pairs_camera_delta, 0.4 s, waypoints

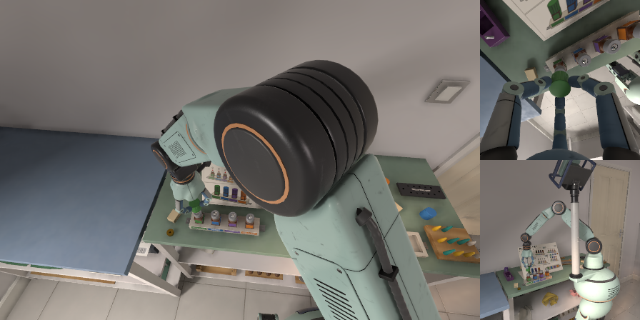R -144 135 667, 1 63 78, 44 70 -56, 30, tips 0 -23 146, 21 11 146, -19 11 146. Base. Camera 1562, 0 -62 -78

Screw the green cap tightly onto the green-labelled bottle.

position x=+0 y=+3 z=+4 rotation rx=+0.0 ry=-0.1 rz=+0.2 grip=-15 thumb thumb_x=+0 thumb_y=+6 thumb_z=-2 index index_x=-7 index_y=-5 index_z=-3 middle middle_x=+6 middle_y=-3 middle_z=-2 | base forward=+0 left=+0 turn_left=+0.0
